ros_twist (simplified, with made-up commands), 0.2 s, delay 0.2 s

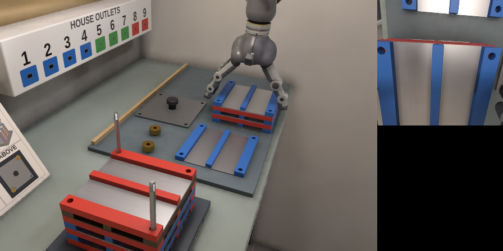R 594 -240 76, 3 1 -100, 97 25 3, 152, tips 0 -101 170, 30 99 173, 0 98 173, -30 99 173. Base. Camera 270 530 462, 47 -72 -51, -82 -57 4

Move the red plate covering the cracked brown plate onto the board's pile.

twist: {linear: {x: -0.006, y: 0.062, z: 0.135}, angular: {x: 0.00, y: 0.00, z: 0.22}}
gripper: {position: 0.152}
thumb: {thumb_x: 0.000, thumb_y: 0.000, thumb_z: 0.000}
index: {index_x: 0.000, index_y: 0.000, index_z: 0.000}
middle: {middle_x: 0.000, middle_y: 0.000, middle_z: 0.000}
ring: {ring_x: 0.000, ring_y: 0.000, ring_z: 0.000}
cmd_vel: {linear: {x: 0.000, y: 0.000}, angular: {z: 0.00}}
